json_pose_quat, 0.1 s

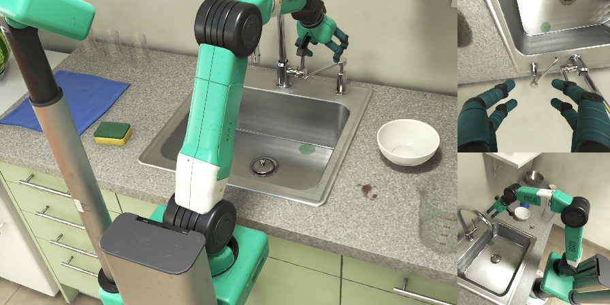R 659 -80 1122, 50 -7 -87, 13 99 0, 59, tips 18 -38 147, 18 38 146, -18 37 147, -18 -38 147. Camera -567 -456 1917, 65 38 -66, 41 -90 -11
{"arm": {"position": [0.659, -0.080, 1.122], "rotation": [0.258, 0.065, 0.964, -0.017], "gripper": 0.059, "thumb": [0.018, -0.038, 0.147], "index": [0.018, 0.038, 0.146], "middle": [-0.018, 0.037, 0.147], "ring": [-0.018, -0.038, 0.147]}}

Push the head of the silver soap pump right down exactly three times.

{"done": true}
